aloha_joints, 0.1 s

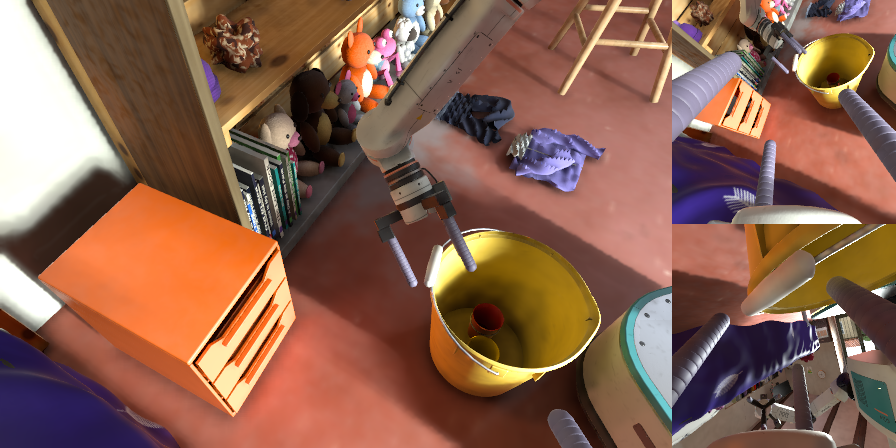R joints 115 53 11 85 24 -82 31, 481 -358 319, -24 77 -59, -73 -54 -41, 116. L joints 130 24 28 100 51 -60 60, 569 -21 558, -16 -88 -44, -93 29 -23, 116. Torso joints 243. Camera 744 -20 940, -13 -60 -79, -97 24 -3
[2.274, 0.419, 0.496, 1.743, 0.897, -1.043, 1.047, 1.00, 2.005, 0.930, 0.191, 1.479, 0.412, -1.424, 0.547, 1.00, 0.243]

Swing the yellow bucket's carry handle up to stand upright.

[2.275, 0.419, 0.496, 1.744, 0.897, -1.042, 1.046, 1.00, 2.139, 0.954, 0.125, 1.564, 0.382, -1.423, 0.591, 1.00, 0.243]
